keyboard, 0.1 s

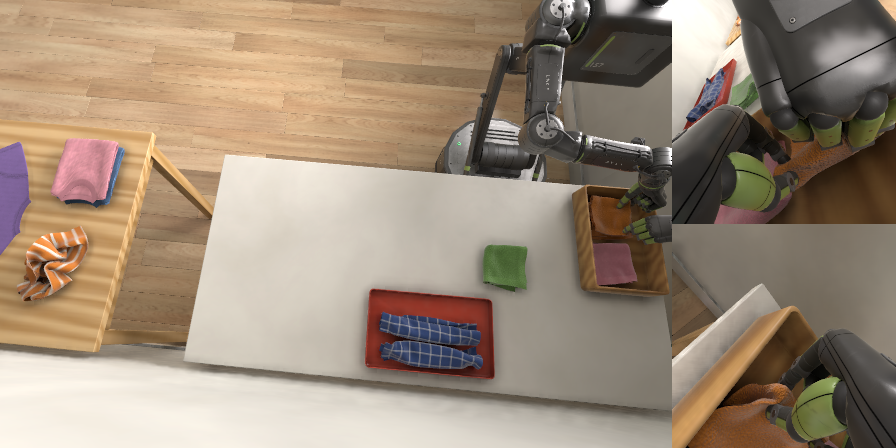R 883 1060 382, -20 94 -26, 98 21 -1, 1, tips 15 33 125, 17 53 125, 6 45 63, -10 43 56, -22 42 51. L 884 1061 301, -22 98 0, 98 22 -2, 0, tips 15 -42 123, 16 -60 125, 7 -45 63, -10 -43 56, -22 -41 51. Base. Camera 1125, 0 96 29, 100 0 0

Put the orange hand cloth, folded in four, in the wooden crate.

R> d1 f2 x1 L> d2 f2
